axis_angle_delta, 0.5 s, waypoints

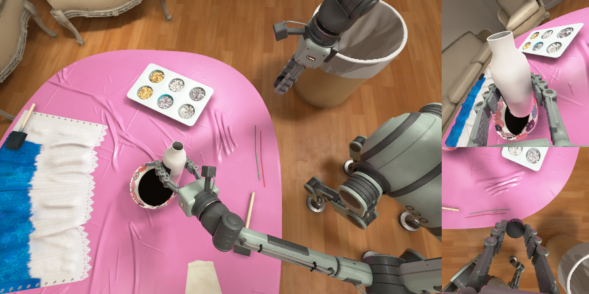R 546 207 236, 18 16 -97, 54 -84 -4, 35. L 584 566 160, 93 3 -37, -15 -88 -45, 55. Camera 360 547 732, 28 -19 -94, -63 -77 -4

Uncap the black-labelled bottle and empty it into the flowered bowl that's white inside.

right position: 0.0 0.0 0.0; gripper: 2.4
left position: 0.7 12.8 0.4; rotation: 0.83 -0.04 0.56 13.2; gripper: 4.5
